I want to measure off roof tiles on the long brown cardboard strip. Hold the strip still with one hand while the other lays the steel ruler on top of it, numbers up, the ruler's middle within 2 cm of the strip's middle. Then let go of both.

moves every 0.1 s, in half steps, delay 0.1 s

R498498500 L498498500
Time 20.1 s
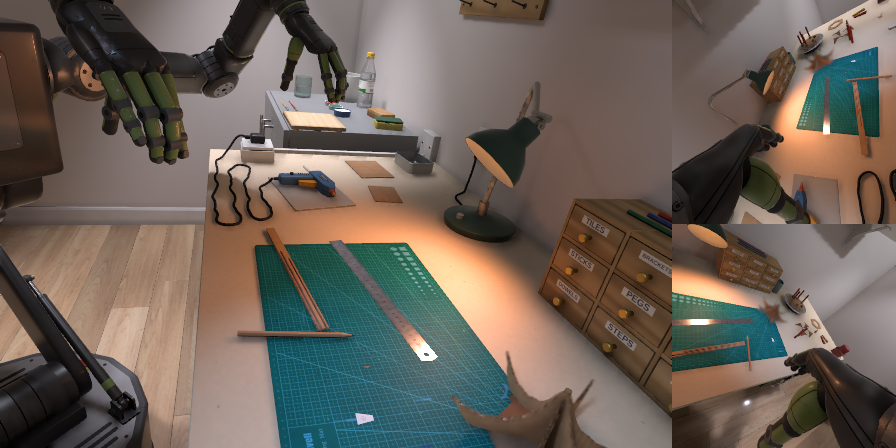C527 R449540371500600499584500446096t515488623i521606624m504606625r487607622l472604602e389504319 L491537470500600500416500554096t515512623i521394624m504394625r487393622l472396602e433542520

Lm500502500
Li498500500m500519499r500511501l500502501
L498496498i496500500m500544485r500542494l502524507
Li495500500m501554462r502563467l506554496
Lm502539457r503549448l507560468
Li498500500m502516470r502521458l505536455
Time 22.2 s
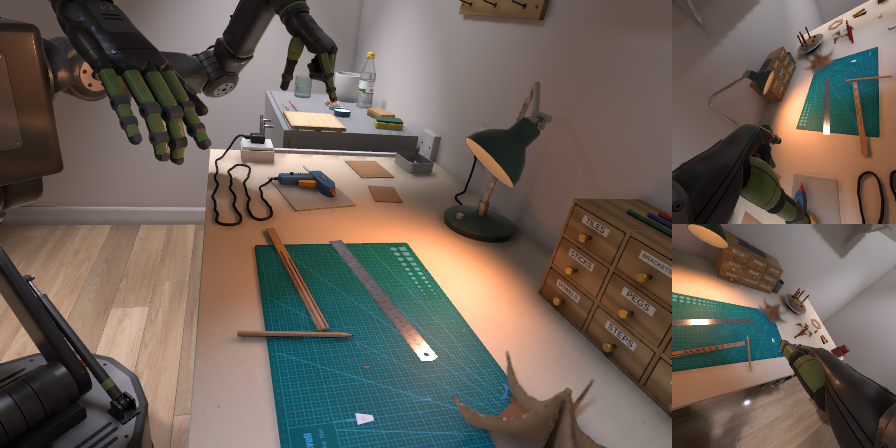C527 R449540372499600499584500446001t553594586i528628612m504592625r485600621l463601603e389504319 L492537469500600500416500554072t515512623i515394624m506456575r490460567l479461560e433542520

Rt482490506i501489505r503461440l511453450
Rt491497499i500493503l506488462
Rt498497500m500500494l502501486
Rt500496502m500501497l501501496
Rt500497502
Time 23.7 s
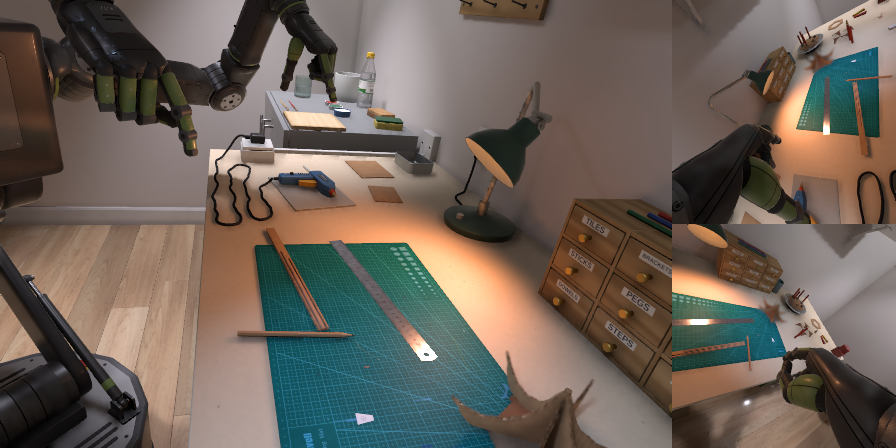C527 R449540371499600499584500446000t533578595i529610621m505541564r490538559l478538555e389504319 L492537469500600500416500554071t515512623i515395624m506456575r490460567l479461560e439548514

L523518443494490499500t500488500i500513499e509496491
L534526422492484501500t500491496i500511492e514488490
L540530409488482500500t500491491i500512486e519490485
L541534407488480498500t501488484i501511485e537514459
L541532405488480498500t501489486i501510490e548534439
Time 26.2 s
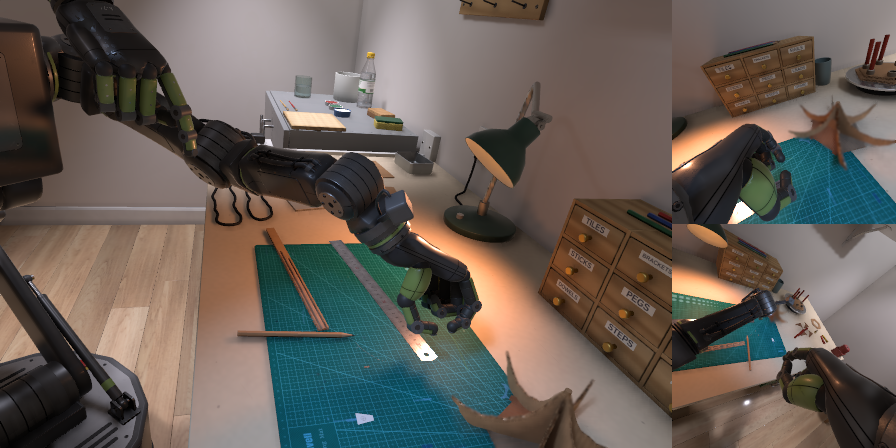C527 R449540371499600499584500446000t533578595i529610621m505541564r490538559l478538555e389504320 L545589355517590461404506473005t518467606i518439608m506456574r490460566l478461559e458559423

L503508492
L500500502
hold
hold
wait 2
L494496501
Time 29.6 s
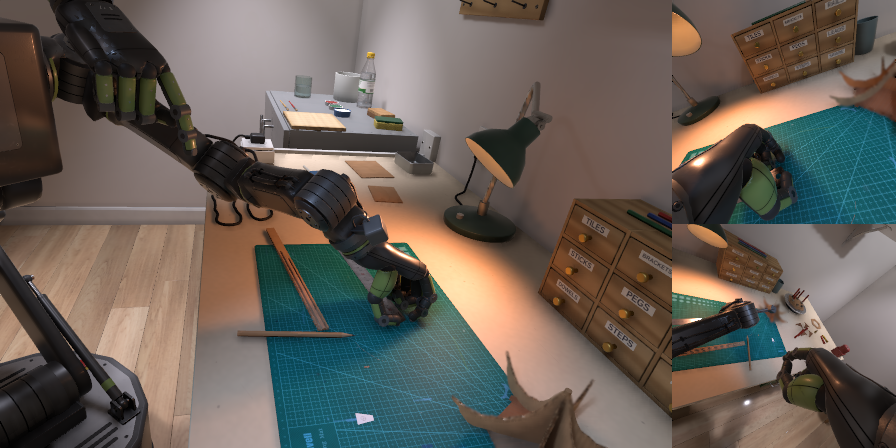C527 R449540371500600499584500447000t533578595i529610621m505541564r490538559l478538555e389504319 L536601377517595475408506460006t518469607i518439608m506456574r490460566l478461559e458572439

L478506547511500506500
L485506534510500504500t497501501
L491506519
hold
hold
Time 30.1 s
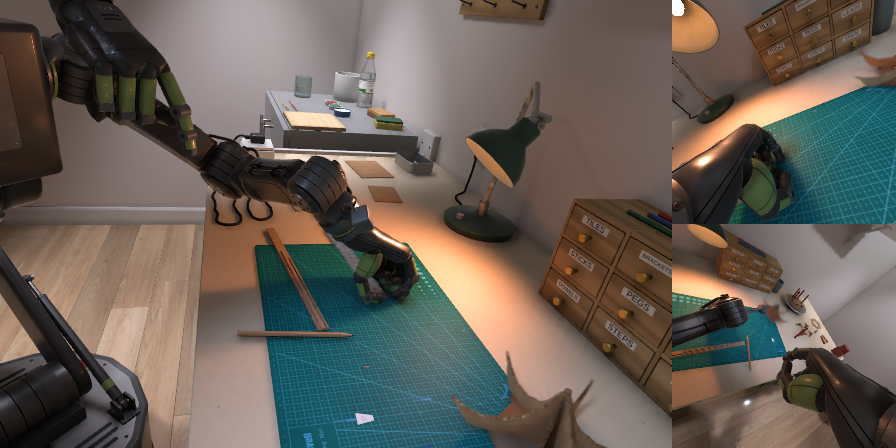C527 R449540371499600499584500446000t533578595i529610621m505541564r490538559l478538555e389504319 L532601388513598483408505461006t517468607i518439608m506456574r490460566l478461559e458575447

Le503494509
L497504504e512480516
Lt498502501e517470523
L497504504e519464523
Le517462521
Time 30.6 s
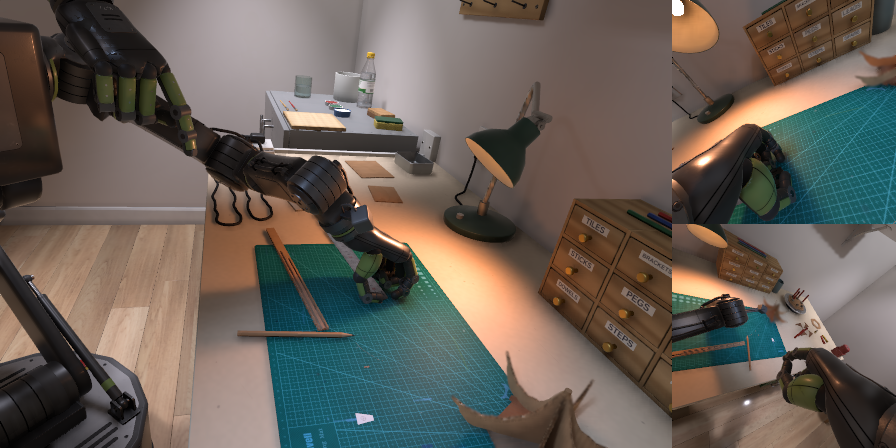C527 R449540371499600499584500446000t533578595i529610621m505541564r490538559l478538555e389504319 L532601388513598483408505461005t517468606i518439608m506456574r490460566l478461559e460570450

L498502502500502500500e515462519
Lt499501501e516458517
Le514458512
Le513458508
Le511458506
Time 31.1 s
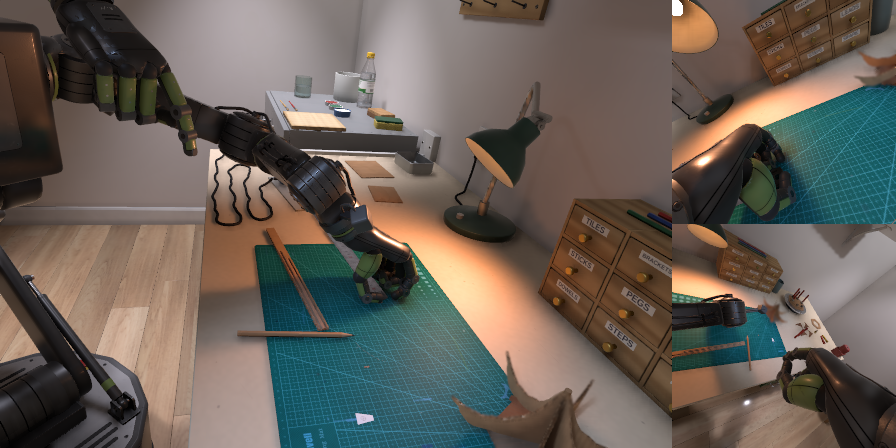C527 R449540371499600499584500446000t533578595i529610621m505541564r490538559l478538555e389504319 L532601388513598482408505461006t517468606i518439608m506456574r490460566l478461559e465559454

Lt500501500e509458505
Le510454500
L498500502e509456495
Lt500500501e505472497
hold
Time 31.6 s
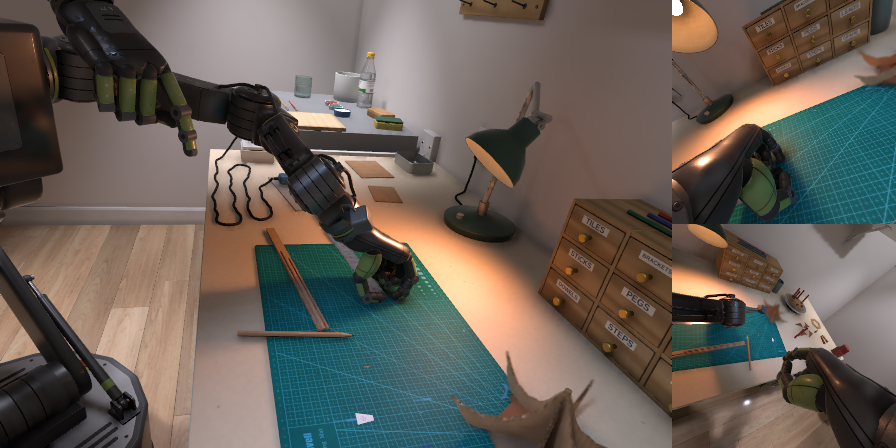C527 R449540371499600499584500446000t533578595i529610621m505541564r490538559l478538555e389504319 L532602389512598482408505461006t517468605i518439608m506456574r490460566l478461559e467547455

hold
Lt500500499
Lt500500499
Lt499505501i499495500
L501496494t499512502i499487500
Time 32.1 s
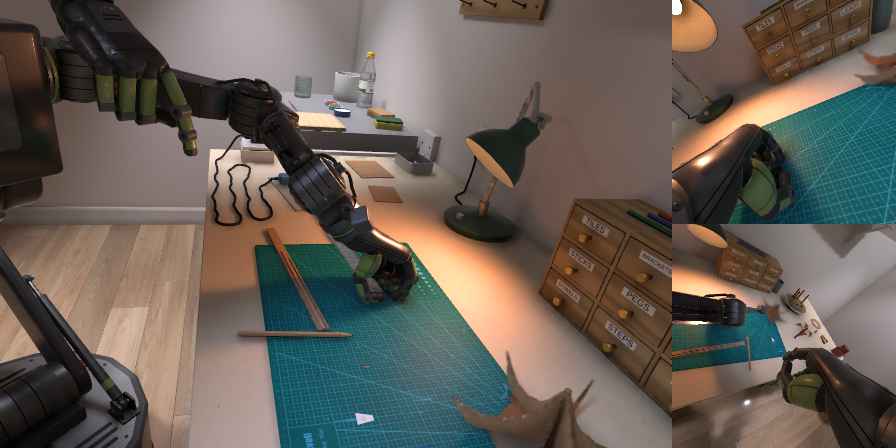C527 R449540371499600499584500446000t533578595i529610621m505541564r490538559l478538555e389504319 L532602389512598483408505461005t517468605i518439608m506456574r490460566l478461559e467546455

R498500500 L502490488t499514503
R509506497500494498500e497498495 L498482488t499516504i499493500
R523516495501486496500e491496491 L496472497t499509501
R536528491499476492500e494510485 L491472521504500501500t500500499
R546536491498470490500 L481478546508502503500t501495498
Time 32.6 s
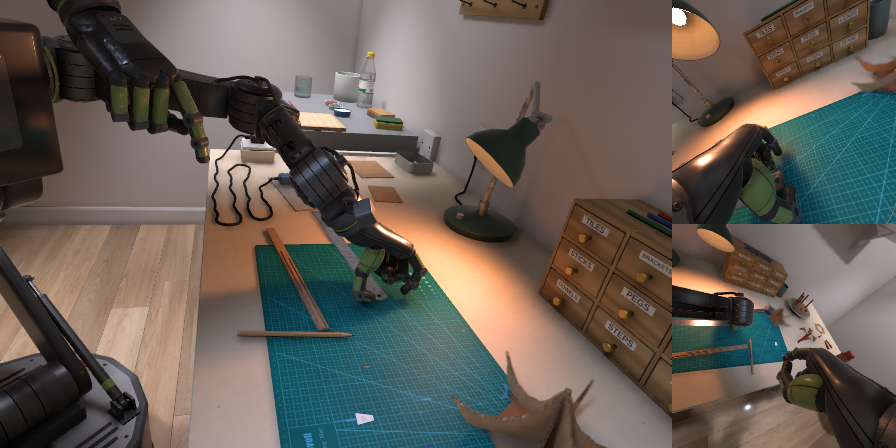C527 R453543371501600499588498453000t533578595i529610621m505541564r490538559l478538555e388504319 L532598388512598483408505461029t516486608i516426608m506456574r490460566l478461559e468544454

R552540490500468490500 L471484568509502505500
R552540488500468490500 L466490586509502507500
R552540488500468490500 L463494595511504508500t500499500
R552540488500468488500 L461498597511504508500e481490586
R552542488500468488500 L461500595511502508500e478486579
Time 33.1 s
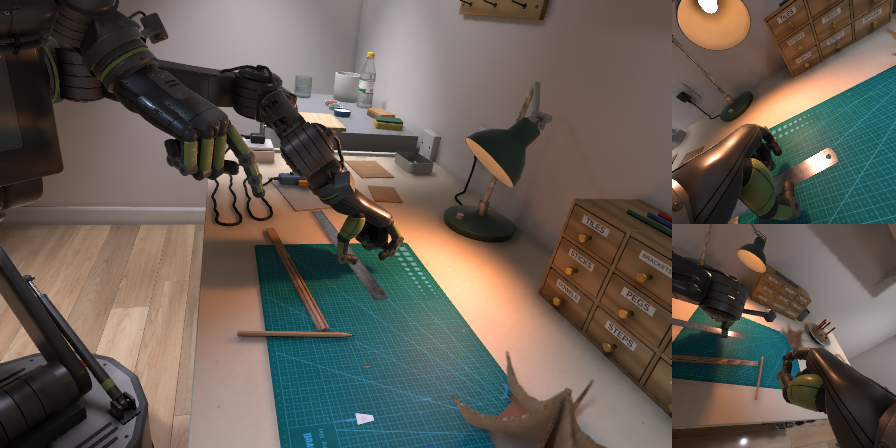C527 R468554368510600500598490482000t533578595i529610621m505541564r490538559l478538555e389514314 L523595410506599492407503464024t517480606i516426608m506456574r490460566l478461559e466542472

R553546486500468488500 L461502593511502508500
R553552486500468490500 L464504586509502507500
R552556488500468490500 L468508576507502505500
R550566490500470490500 L478514553506502503500
R548576489500472490500 L487520532
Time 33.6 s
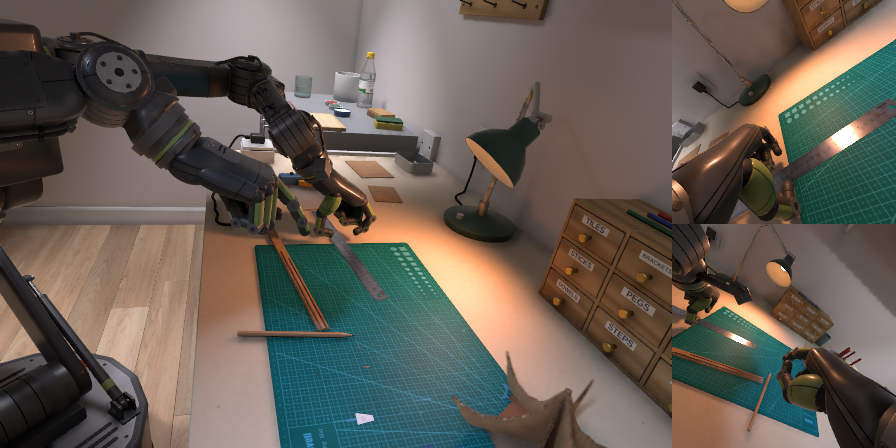C527 R483569365518598504597481513000t533578595i529610621m505541564r490538559l478538555e391528311 L514598433501600499406501466024t517480607i516426608m506456574r490460566l478461559e458540493

R538580490499478492500 L494520515
R526576492501484494500 L497516504
R515560496501488494500 L498510500
R510542498501492496500 L496506499
R504522499
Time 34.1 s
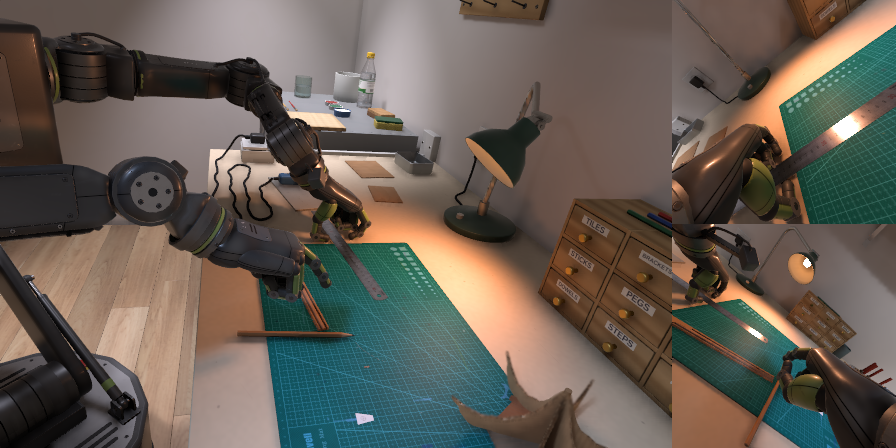C527 R492589364523597507593476529000t533578595i529610621m505541564r490538559l478538555e393542313 L513602436500600500406500466024t517480607i516426608m506456574r490460566l478461559e456541496

hold
R498498500
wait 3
R498496500
R496494499
hold
hold
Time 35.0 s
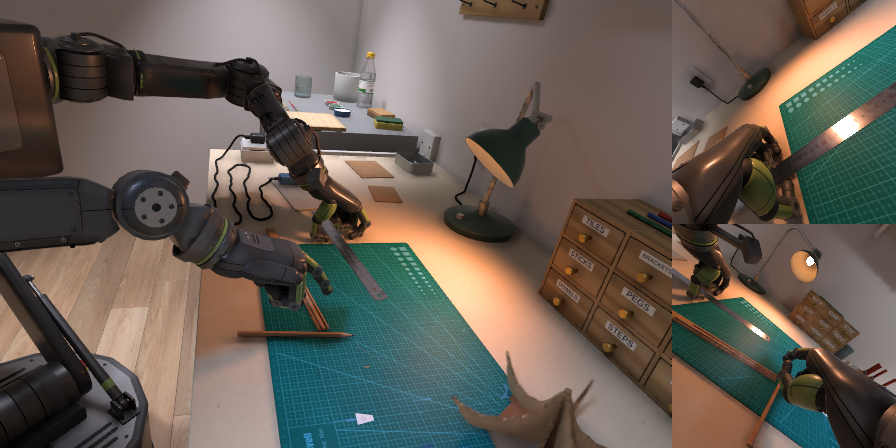C527 R492590364523597508592476530000t533578595i529610621m505541564r490538559l478538555e393544314 L513602436501600500406501466024t517480606i516426607m506456574r490460566l478461559e456542496

hold
L498500500
L498496500t500497500i500505500
Lt500496500
Li500505500
Lt501497500i501505500
Lt501497500i501505500
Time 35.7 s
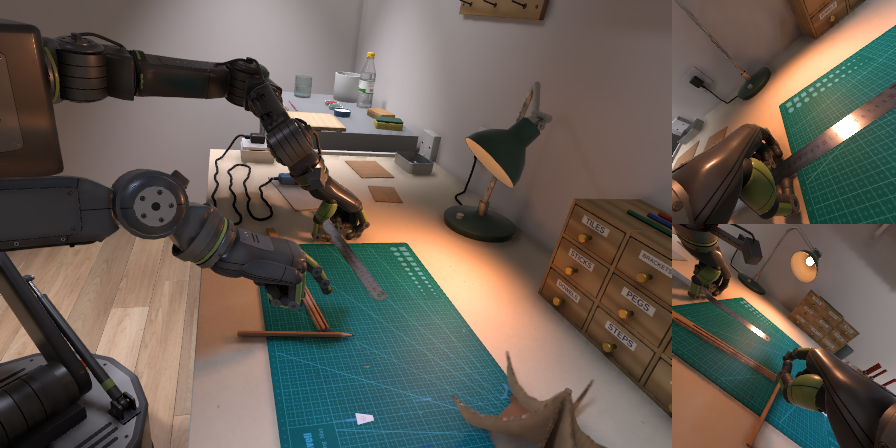C527 R492590364523597508592476530000t533578595i529610621m505541564r490538559l478538555e393544314 L513602436500600500406500466018t517476606i517431608m506456574r490460566l478461559e456542496

Li500505500
Lt500497500i500505500
Lt500497500i500505500
Lt500501500i500501500
Lt500498499i501502499m500500499r500500499
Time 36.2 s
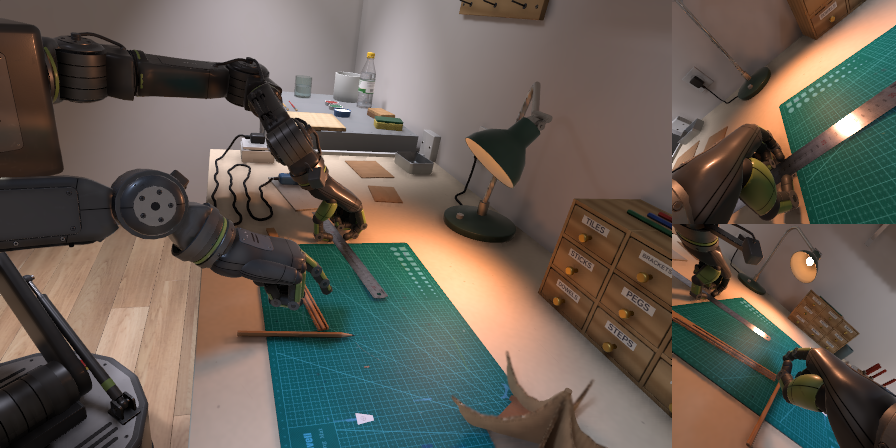C527 R492590364523597508592476530000t533578595i529610621m505541564r490538559l478538555e393544314 L513602436500600500406500466011t517473607i518438608m506456574r490460566l478461559e456541496

R498502500 Lt500497498i501503498m500500497r500500497l501500498
R496518501 L496490499t500496498i500504498
R493536503 L496480499t500497499i500505498m500500497r500500497l501500497
R493540505 L493468495500498500500m500500497r500499498
R493534503 L484462485500496500500r500499498l500499498
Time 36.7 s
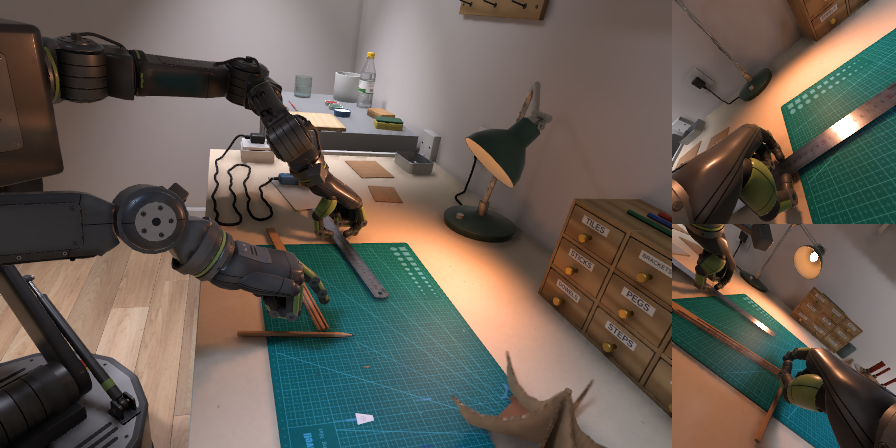C527 R492596364523597508592476530000t533578595i529610621m505541564r490538559l478538555e393546314 L512600436500600500406500466010t517471607i518437608m506456570r490460563l479461557e456541496

R494526501 L467466467500492500500
R494520499 L451474450500486500500e522490461
R496514497 L444484441500484500500
R496510497 L444494441500484500500
R496504499 L445508449500486500500
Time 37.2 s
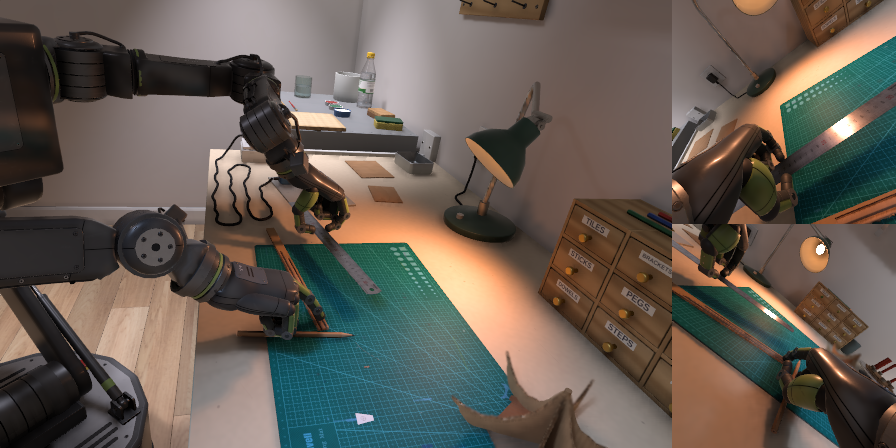C527 R491602364523597508592476530000t533578595i529610621m505541564r490538559l478538555e393550314 L502593425500600500410500456009t517471607i518437608m506456569r490459561l479460555e460539489

L450512458500490500500
L461512468
Ri500498501 L471510477500498500500
L483504489
Ri500497501
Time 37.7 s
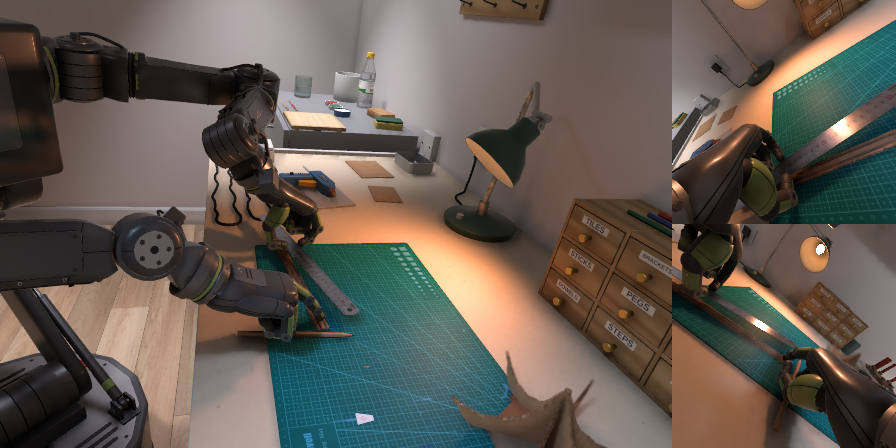C527 R491602364523597508592476530000t533578595i529611621m505541564r490538559l478538555e392550314 L491597415500600500413500450009t517471607i518437608m506456569r490459561l479460555e464542478

L498498500
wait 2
Ri500497501 L498496500
hold
L498496498
Ri500497501
hold
Ri499496501 L498496500
hold
L492502497
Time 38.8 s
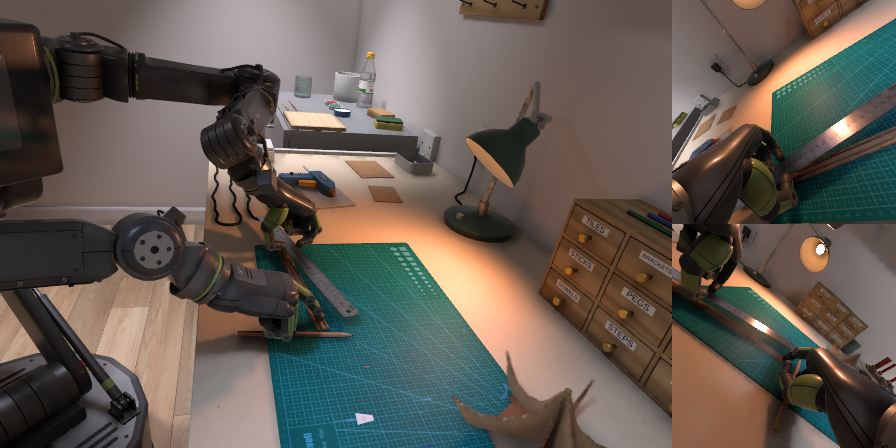C527 R491602365523597508592475530000t533578595i529610621m505541564r490538559l478538555e392550314 L491597415500600500413500450009t517471607i518437608m506456569r490459561l479460555e464542478

R498502500 L483510493498500500500e501502492
L481514491e502504490
Ri500496502 L485512494e501504492
Ri500495502 L490510496
Ri500496502 L496506499
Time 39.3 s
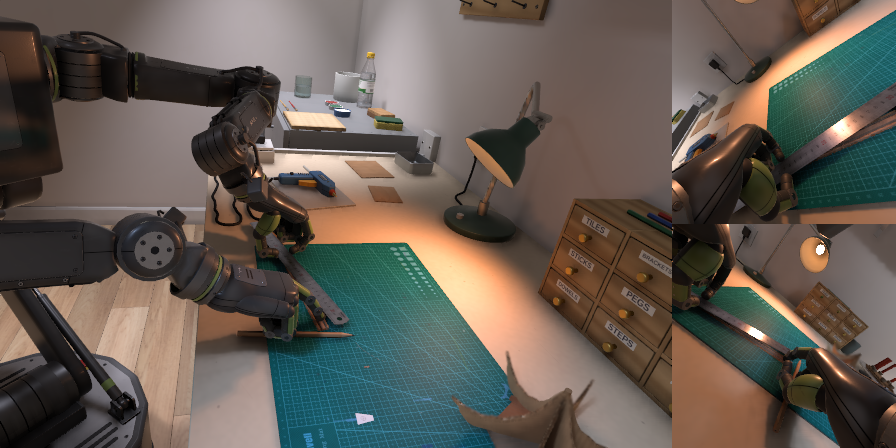C527 R491603365523597508592475530000t533578595i529610621m505541564r490538559l478538555e392550314 L488600414500600500413500450009t517471607i518437608m506456569r490459561l479460555e464543476

L498504500
hold
Ri500495501
hold
hold
Lt500499499i500502500
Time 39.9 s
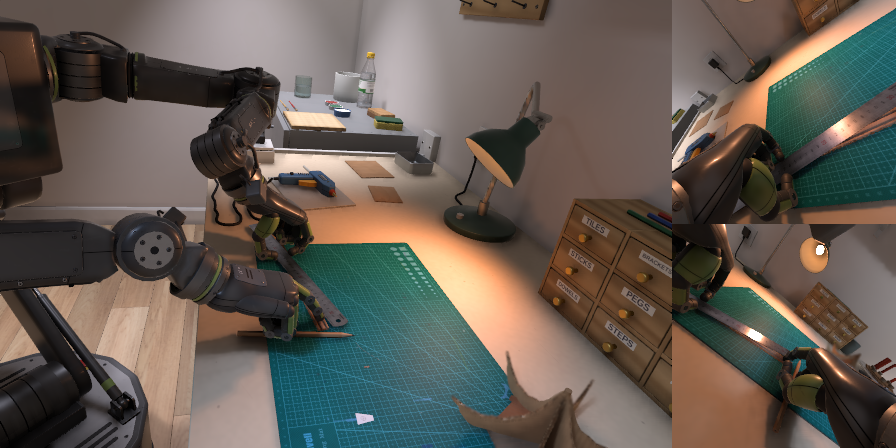C527 R491602365524597508592475530000t533578595i529610621m505541564r490538559l478538555e392550314 L488601414500600499413500450010t517471607i518438607m506456569r490459561l479460555e464543476

Ri500495502 L498500500t500499500i500500501
Lt500502500i500498500
Lt499505500i499495500
Lt499508500i499491500m500500501r500500501l500500501
Li499491500m500500503r500500502l500500502
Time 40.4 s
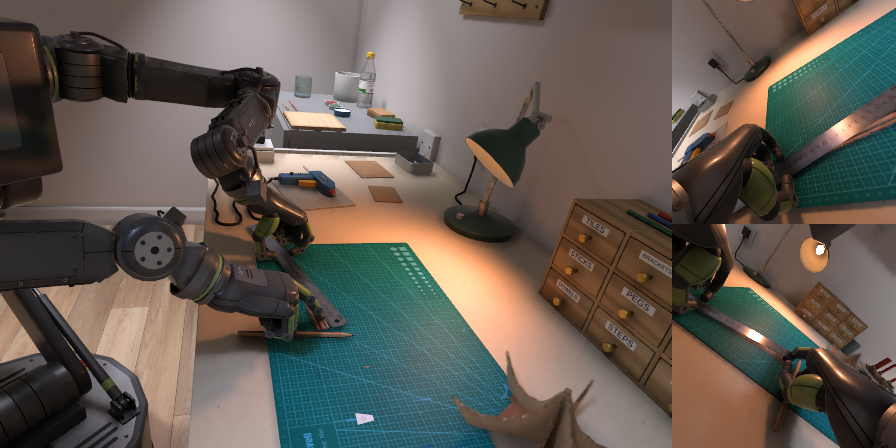C527 R491602365524597508592475530000t533578595i529610621m505541564r490538559l478538555e392550314 L488601414500600500413500450013t517474607i518436607m506456569r490459561l479460555e464544476

Ri500496502 Lt500501499i499496500m500500504l500501503
Lm500500504r500500502
Li500501500r500500502
Lr500500502l500500501
hold
L498498500r500501501
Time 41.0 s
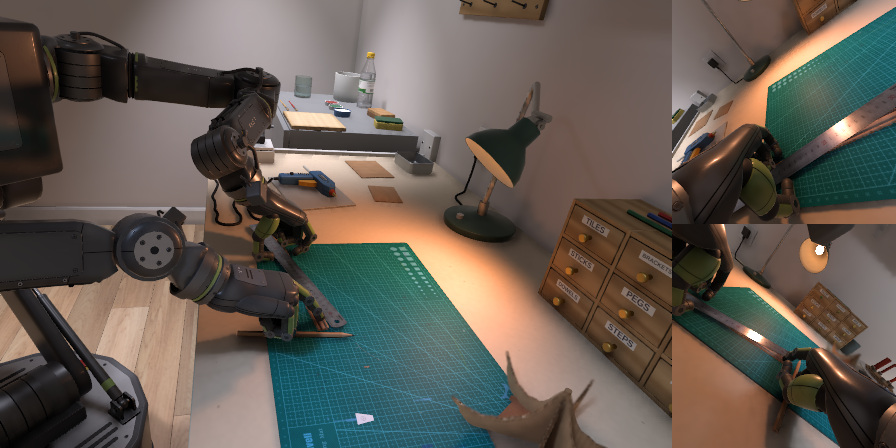C527 R491602365524597508592475530000t533578595i529610622m505541564r490538559l478538555e392550314 L488601414500600500413500450020t517478606i517429607m506457574r490459565l478461559e464544476

L498494500l501500501
L498486500r500500501
R496498499 L498472500
R496492499i500496501 L498458500
R492474497 L495446507t499508502i499492502
R483448495 L489434521e497460520
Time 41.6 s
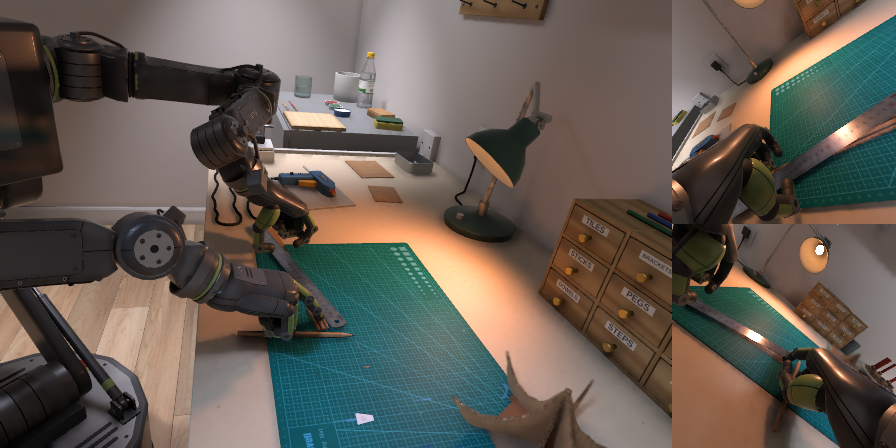C527 R491602365523597508592475530000t533578595i529609622m505541564r490538559l478538555e392550314 L488596414500600499413500450020t517478606i517429607m506457574r490460566l479461560e464542477

R467428491i500502499 L485426532i499494501
R450420486i500503499 L484420536e484432536
R448430486i500503499 L485430530e482422527
R459450488 L488448522e484448522
R477472492 L494472513502500500500e492478513
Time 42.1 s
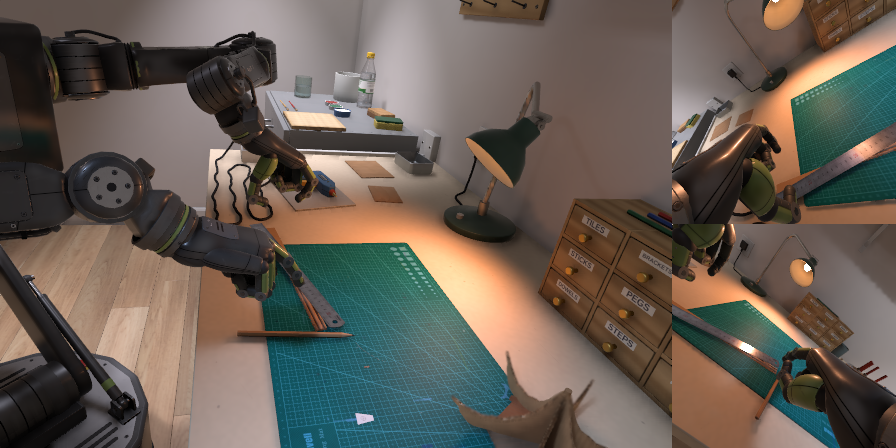C527 R482585362523597508592476530000t533578595i529609622m505541564r490538559l478538555e386541305 L485577421500600499413500450032t516485608i516421609m506457574r490460566l479461560e461527485

R490486496 L497488506e497490504
Le500498500
R498498500
hold
hold
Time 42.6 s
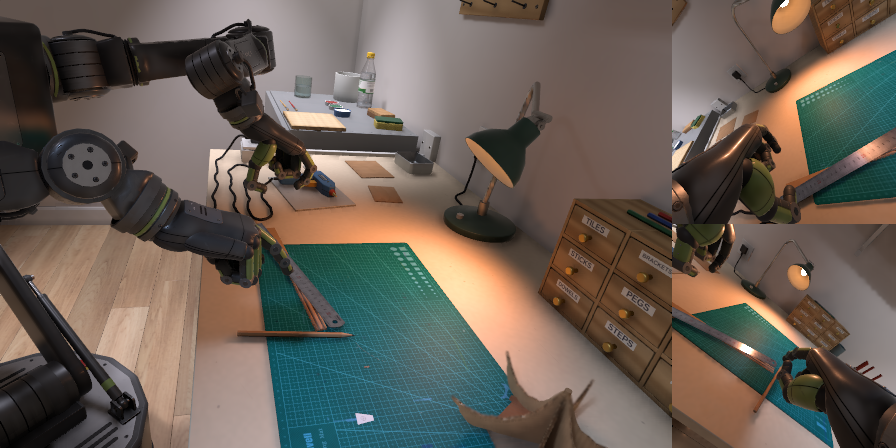C527 R479582361523597508592476530000t533578595i529609621m505541564r490538559l478538555e384538303 L484574423500600500413500450032t516485608i516421609m506457574r490460566l479461560e460523486

hold
hold
hold
hold
hold
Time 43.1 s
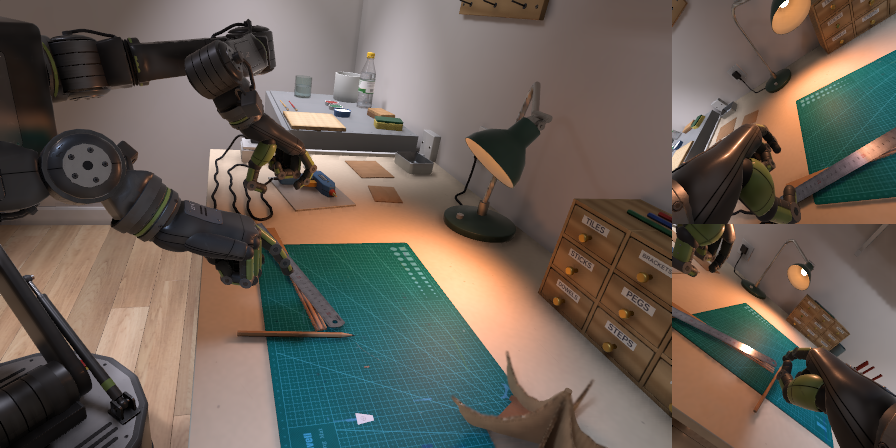C527 R479582361523597508592476530000t533578595i529609621m505541564r490538559l478538555e384538303 L484574423500600500413500450032t516485608i516421609m506457574r490460566l479461560e460524486

hold
hold
hold
hold
hold
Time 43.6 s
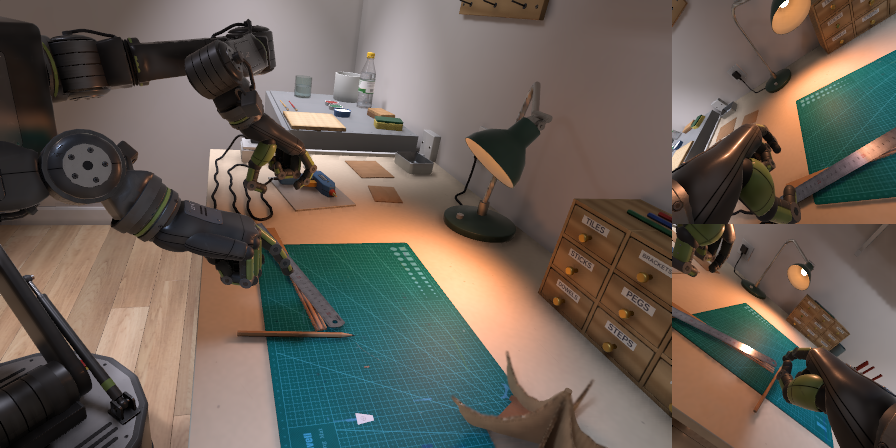C527 R479582361523597508592476530000t533578595i529609621m505541564r490538559l478538555e384538303 L484574423500600500413500450032t516485608i516421609m506457574r490460566l479461560e460524486

done
